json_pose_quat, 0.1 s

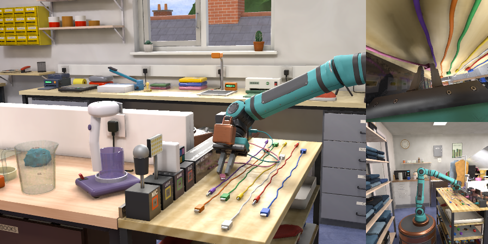R 575 254 20, -20 68 -71, -96 -28 0, 18. Base. Camera -344 1385 471, 68 -70 -19, -72 -69 -3
{"arm": {"position": [0.575, 0.254, 0.020], "rotation": [0.230, -0.740, 0.554, 0.304], "gripper": 0.018}, "base": [0.000, 0.000, 0.000]}

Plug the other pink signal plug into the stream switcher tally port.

{"arm": {"position": [0.574, 0.254, 0.023], "gripper": 0.022}}
